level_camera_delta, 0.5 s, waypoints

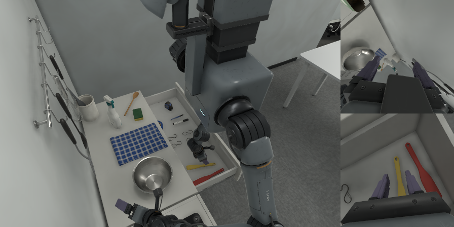R 205 1264 752, 42 91 7, 15 0 -99, 45. L -169 829 293, -68 54 49, -62 -78 0, 94. Base. Camera 1346, -2 73 68, 100 2 0

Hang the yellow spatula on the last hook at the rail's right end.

R497565500500500500500 L500500500 B500500500
